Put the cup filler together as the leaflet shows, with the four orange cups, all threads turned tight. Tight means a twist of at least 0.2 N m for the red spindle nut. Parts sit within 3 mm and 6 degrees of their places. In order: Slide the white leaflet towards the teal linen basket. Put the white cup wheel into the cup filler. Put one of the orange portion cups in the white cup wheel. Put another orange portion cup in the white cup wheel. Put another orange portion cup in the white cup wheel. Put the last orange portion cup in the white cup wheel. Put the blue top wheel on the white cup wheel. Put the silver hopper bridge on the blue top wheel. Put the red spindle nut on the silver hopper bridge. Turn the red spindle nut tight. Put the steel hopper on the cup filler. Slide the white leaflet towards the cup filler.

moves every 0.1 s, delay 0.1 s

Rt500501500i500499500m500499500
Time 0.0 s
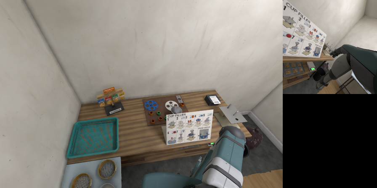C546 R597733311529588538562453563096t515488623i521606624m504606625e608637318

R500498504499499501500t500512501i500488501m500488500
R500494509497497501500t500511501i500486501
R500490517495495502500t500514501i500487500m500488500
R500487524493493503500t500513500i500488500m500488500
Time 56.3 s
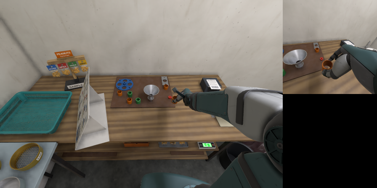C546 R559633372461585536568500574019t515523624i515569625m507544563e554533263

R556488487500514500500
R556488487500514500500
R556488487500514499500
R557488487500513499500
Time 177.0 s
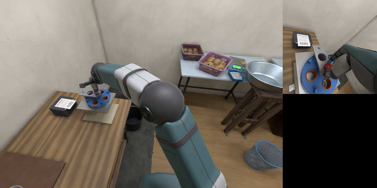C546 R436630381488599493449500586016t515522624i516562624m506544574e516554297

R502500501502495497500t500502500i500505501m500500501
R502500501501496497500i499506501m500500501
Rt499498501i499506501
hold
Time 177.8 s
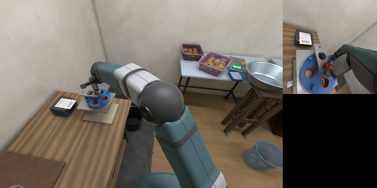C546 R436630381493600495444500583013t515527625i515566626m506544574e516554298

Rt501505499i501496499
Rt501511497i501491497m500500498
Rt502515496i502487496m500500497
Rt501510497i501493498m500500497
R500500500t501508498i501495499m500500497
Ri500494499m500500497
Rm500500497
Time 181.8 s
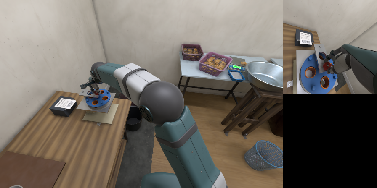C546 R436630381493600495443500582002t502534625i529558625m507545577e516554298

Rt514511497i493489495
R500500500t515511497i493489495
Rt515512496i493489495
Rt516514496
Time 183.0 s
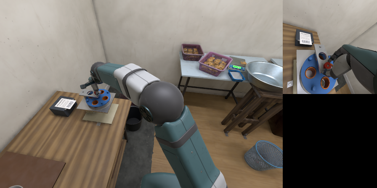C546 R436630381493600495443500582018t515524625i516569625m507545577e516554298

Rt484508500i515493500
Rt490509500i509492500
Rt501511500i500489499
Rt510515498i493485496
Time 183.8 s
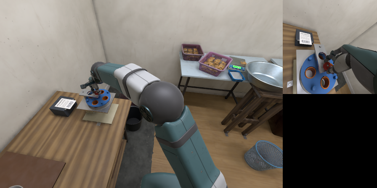C546 R436630381493600495443500582002t502534625i528558625m507545577e516554298

Rt514511497i493489495
Rt515512496i493489495
Rt515513496i493489495
Rt516514495
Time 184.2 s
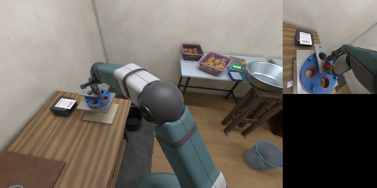C546 R436630381493600495443500582005t504532624i523560625m507545577e516554298

Rt516515495i496487495
hold
Rt511512497i498490496
Rt512502500i498500499
Rt512494501i497508500
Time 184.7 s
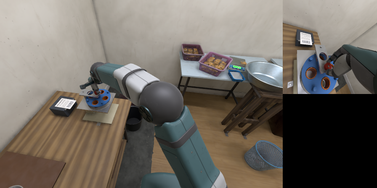C546 R436630381493600495443500582009t505530623i517562625m507545577e516554298

Rt511494501
hold
Rt500498500i500502500
Rt499499500i501501500
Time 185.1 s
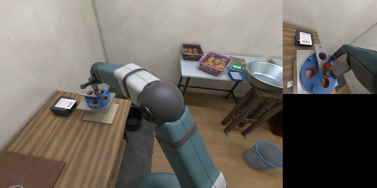C546 R436630381493600495443500582019t516523624i515570625m507545577e516554298

Rt500501500i500499500
Rt499500500i500501500m500499499
Rm500499498
Ri500501500
Rt500502500i500498500m500500498
R500499499501498499500t501507499i501493499m500500497
R500499499501497498500t500505500i500495500m500500499
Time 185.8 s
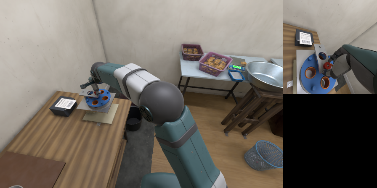C546 R436630381493600495442500582015t515526624i515568625m507544574e516554298

Rt500504500i500496500
Rt499500500i500499500
Rt500506498i501494498m500500499
Rt501512497i502489497m500500497
Rt501514496i502486496
Rt501514496i502486496m500500497
Rm500500497
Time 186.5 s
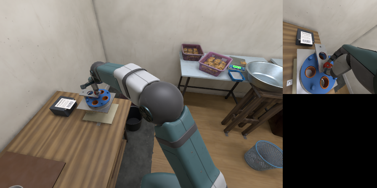C546 R436630381495600496441500581010t516529624i516565625m507544571e516554298

Ri502486496m500500497
Rm500500497
hold
Rt501511497i502489497m500500502
Rt500498500i500503500m500500504
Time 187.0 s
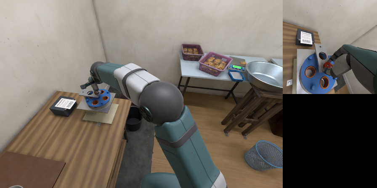C546 R436630381495600496441500581010t516529624i516565625m507544568e516554298

Rt499495500i501505500m500500504
Rt494497500i505503500m500500503
Rt488501500i511499500m500500503
Rt485505500i513495500
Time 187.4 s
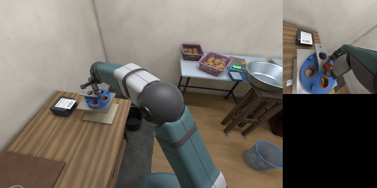C546 R436629381495600496441500581015t510526624i522568625m507544572e516554298

Rt489508500i511493500m500501502
Rt497509500i503491499
Rt507513499i496487497
Rt512516497i492484495m500500501
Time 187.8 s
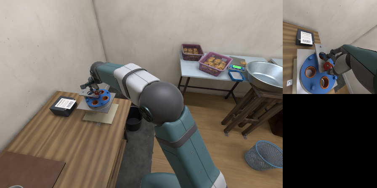C546 R436629381495600496441500581003t501534624i531560625m507545574e516554298

Rt514511498i493489496
Ri493489496
Rt514511497i493489495
Ri493489495m500500501
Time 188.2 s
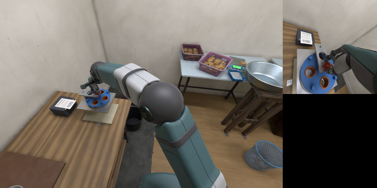C546 R436629381495600496441500581003t503534624i527559625m507544575e516554298

Rt515513495
Rt515514495i494488494
Rt516515495i495487495
Rt516516495i496486495
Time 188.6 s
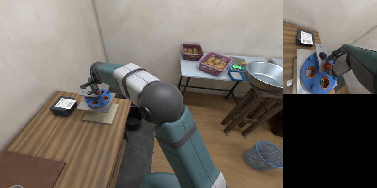C546 R436630381495600496441500581006t505532623i521561625m507544576e516554298

Ri497486495
Rt512498500i496503500
Rt512496501i497505500
Rt511496500i498506500
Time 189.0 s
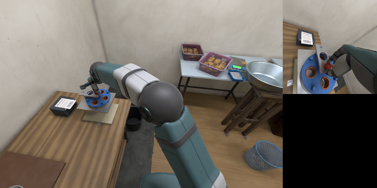C546 R436629380495600496441500580012t515528624i516566625m507544576e516554298

Rt500497500i502504500
Rt491499500i509500500
Rt485504500i514496500
Rt485507500i514493500
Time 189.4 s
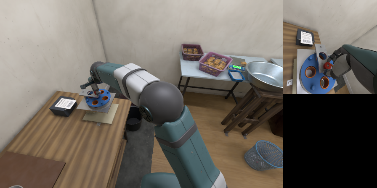C546 R436629381495600496441500581016t511526624i521568625m507544576e516554298

Rt492509500i507492499
Rt502512499i498489498
Rt510515498i492485496
Rt512516497i492485495
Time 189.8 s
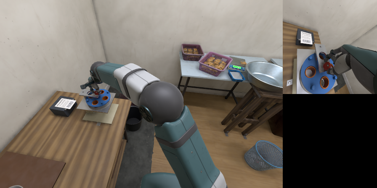C546 R436630381495600496441501581002t501534624i530559624m507544576e516554298

Rt514511498i494489496
Ri494489495
Rt514512497i493489495
Rt514513496
Rt516513495i494488494
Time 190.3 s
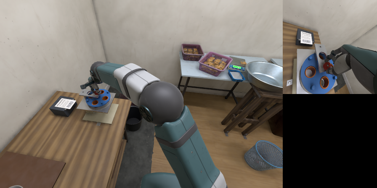C546 R436629381495600496441500581004t504533624i525560625m507544576e516554298

Rt516514494i495487494
Rt516515495i495487495
Ri496486495
Rt515517495
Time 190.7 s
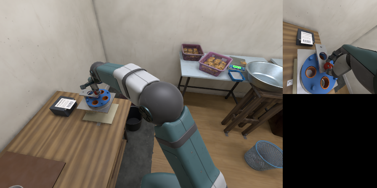C546 R436630380495600496441500581007t506531623i519562625m507544576e516554298

Rt512511497i499491497
Rt512501500i498501499
Rt512495501i497507500
hold
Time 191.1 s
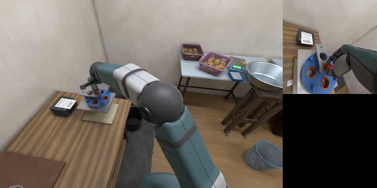C546 R436630380495600496441500580010t507529623i517564625m507544576e516554298

Ri499503500
Rt500498500i501501500
Rt499499500
Rt500501500i499500500
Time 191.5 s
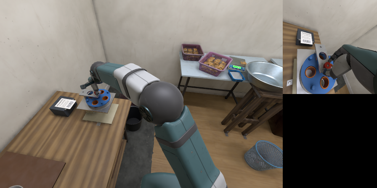C546 R436629381495600496441500581017t517525624i515569625m507544576e516554298

Rt499500500i500500501m500499499
Rt498499501m500499498
Rt498499500
Rt499496500i500503500
hold
Rm499500500
Rt500499500
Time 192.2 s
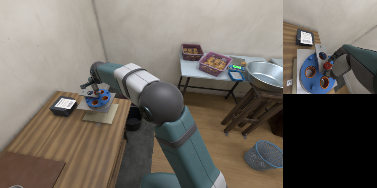C546 R436629381495600496441500581021t515522624i515572626m507543574e516554298

R500496500
R500489500
R500484500
R501482500
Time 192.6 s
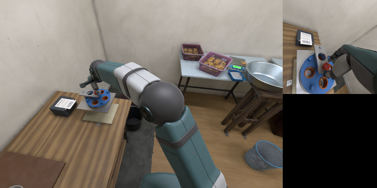C546 R436627381495600496441501581022t515521624i515572626m506543574e516554298

R500486500
R500493500
R500498500
hold
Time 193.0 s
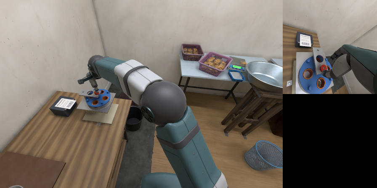C546 R436622381495600496441500581022t515521624i515572626m506543574e517553297

hold
Rt500499500i500502500m500500501
Rt500492502i501510502m500501512
Rt500480502i502518502m499510532
Rt500473500i502527499m498539546
Rt500476497i505523497m498559537
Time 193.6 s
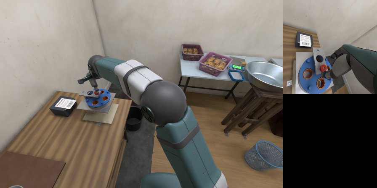C546 R436622381495600496441500581036t515512626i516583628m506544589e517553297

Rt500485497m499544518
Rm500525501
Rm500511499
hold
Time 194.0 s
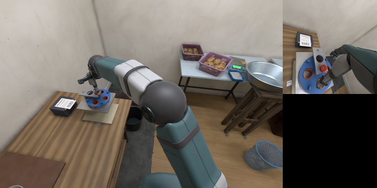C546 R436622381495600496441500581096t515489623i521605624m504600625e517553297

R499498496t500511501i500485501m500487500
R496496490500498500500m500488500
R493494481501497500500t500514501i500487500m500488500
R490494473501496501500t500512500i500489500m500488500
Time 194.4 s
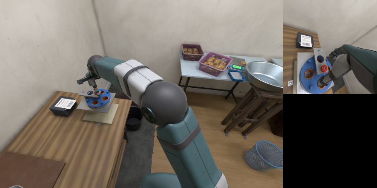C546 R436621379495600496440500580082t515497624i521593626m504594625e517552296

R486493464502494502500t500512500i500488500m500488500
R484494457503492503500t500512500i500488500m500488500
R482494451505491504500t500511500i500488500m500488500
R482494448506490505500t500510500i500493500m500489500
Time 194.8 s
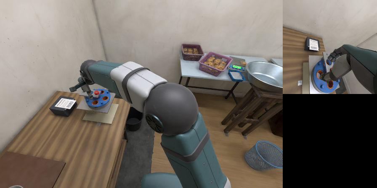C546 R431619365492600498434496575054t515511625i521579625m504581625e519547288

R483495447506490506500t500510500i500495500m500495500
R484496447506489506500t500499500
R485497446507489507500t500504499i500493499m500497499
R488499444507489508500t500502500i500498500m500499500
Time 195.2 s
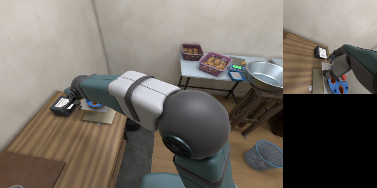C546 R424617344484599506424484563035t515521625i521571625m504572625e524541276

R491502445506490509500t501509498i500496499m500497499
R493504447506490508500t500501500i500501500m500499500
R491506449506490508500t500506499i500496499m500497499
R486507450506489509500t500498501i500502501m500500501
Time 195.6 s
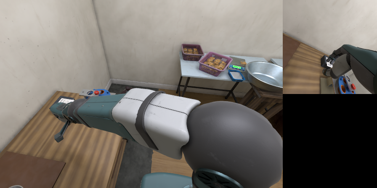C546 R420617322470595512418468548027t516526624i521567625m504569625e530537268

R482510451505489509500
R481513450505489509500
R482517450504489509500t500499500
R484519450504489509500
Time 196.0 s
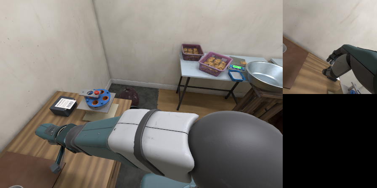C546 R413621302456589514417454532029t515525624i521569626m504569626e529537264

R486522450503489508500
R488523450503490507500
R489523451502490506500
R489524452501490504500
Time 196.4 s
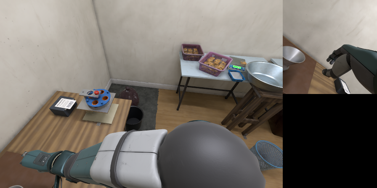C546 R407629281444582511419443517029t515524624i521569626m504569626e521539262

R489523455500491502500
R490521460500492501500
R492518468500494500500
R494516476499495500500
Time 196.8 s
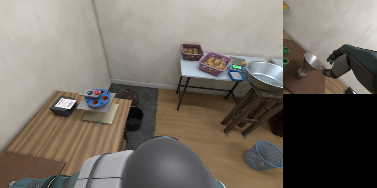C546 R403639263440580505420440505029t515524624i521569626m504569626e511544258

R496511485
R498505492
hold
hold
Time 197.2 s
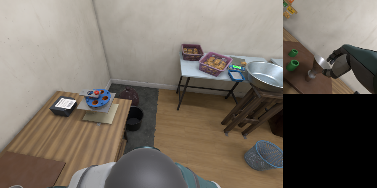C546 R401644256440580502420440502029t515524624i521569626m504569626e506547257

hold
R496506500t500503499i500497499m500498499
R491513501t500507499i500494499m500497499
R487519501t500503500i500497500m500498500
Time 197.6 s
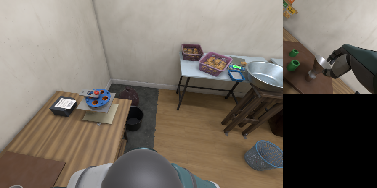C546 R399646256440580501420440502024t515527624i521566625m504567625e503549257

R486519501t500506499i500496499m500498499
R488517500t500499500i500501500m501500500
R490513500t500506499i500495499m500497500
R495507500t500500501i500500501
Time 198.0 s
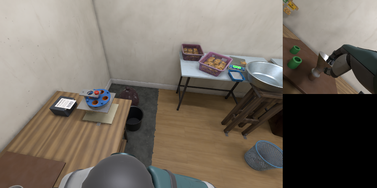C546 R395653256440580501420440502020t516530623i521564625m504566625e498553257

Rt500504500i500498500m500499500
R500500500t500498501i500502501m500499500
Rt500504499i500497499m500498499
Rt500502500i500496500m500496500
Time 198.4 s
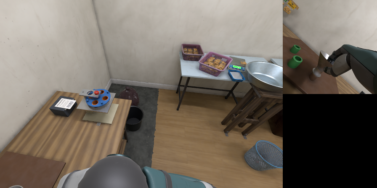C546 R393654256440580501420440502016t516532624i521563625m504564625e496555257

hold
Rt499501501i500497501m500497501
Rt499502501i500496501m500496501
Ri500495500m500495500
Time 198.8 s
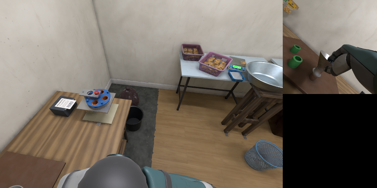C546 R393654256440580501420440502009t515535624i521558626m504560625e496555257

Rt500504500i500493500m500494500
Rt500505500m500494500
Rt500505500m500495500
Rt501504499i500494498m500499499
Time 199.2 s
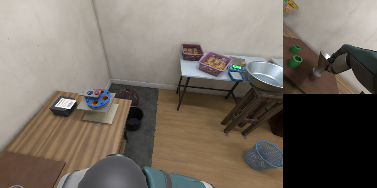C546 R393654256440580501420440502001t515538625i521553626m504554626e496555257

Rt501512495i499489496m500497497
Rt502520491i498485493m500494496
Rt503522490i498485493m500493496
R501499500t503522491i499484494m501493497
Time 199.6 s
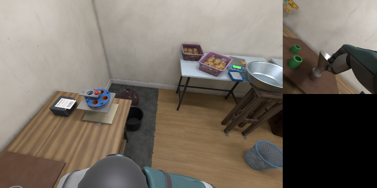C546 R394654256440580501420440502000t514539624i519551625m504553625e496555257

R501493501
R502487503
R504483507500501500500i495486494m500492496
R507481511500502500500
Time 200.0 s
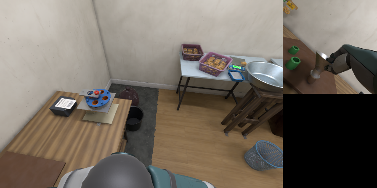C546 R394651257440580502420440503000t515538624i526548625m505554626e498553257

R509478516500503501500
R511476520500504501500
R514473526500505501500t505523491m500490495
R515471529501506501500
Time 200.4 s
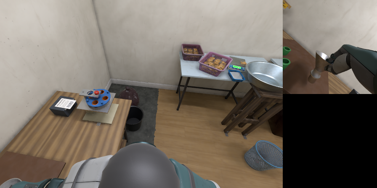C546 R398642264440580505421439507000t514538624i526547625m504554626e505548259

R516470533501506502500t506524490i493488494
R517472535500507502500
R517474538500508502500
R516477540501508502500
